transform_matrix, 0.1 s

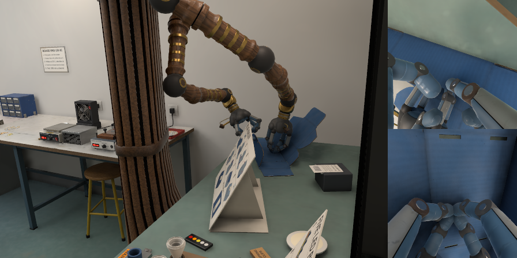R 532 169 19, -24 -2 -97, -74 65 17, 2, tips 0 -9 174, 11 1 176, 1 13 177, -10 2 175. L 425 211 75, 51 -34 -79, -66 44 -62, 13, tips 0 -2 177, 34 0 132, 0 -35 132, -34 0 132. Base. Camera 308 -1533 629, -11 96 -27, 99 10 -5
right matrix: -0.631 -0.737 -0.242 0.532 -0.757 0.653 -0.017 0.169 0.170 0.173 -0.970 0.019; gripper: 0.002; thumb: 0.000 -0.009 0.174; index: 0.011 0.001 0.176; middle: 0.001 0.013 0.177; ring: -0.010 0.002 0.175
left matrix: -0.555 -0.656 0.512 0.425 -0.832 0.437 -0.341 0.211 0.000 -0.615 -0.788 0.075; gripper: 0.013; thumb: 0.000 -0.002 0.177; index: 0.034 0.000 0.132; middle: 0.000 -0.035 0.132; ring: -0.034 0.000 0.132
base: 0.000 0.000 0.000

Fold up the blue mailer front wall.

right matrix: -0.629 -0.739 -0.243 0.530 -0.759 0.651 -0.017 0.169 0.171 0.173 -0.970 0.011; gripper: 0.000; thumb: 0.000 -0.009 0.175; index: 0.005 0.000 0.172; middle: 0.000 0.005 0.173; ring: -0.004 0.000 0.173
left matrix: -0.554 -0.657 0.511 0.405 -0.832 0.436 -0.343 0.243 0.002 -0.616 -0.788 0.072; gripper: 0.014; thumb: 0.000 0.000 0.178; index: 0.034 0.000 0.133; middle: 0.000 -0.035 0.133; ring: -0.034 0.000 0.133
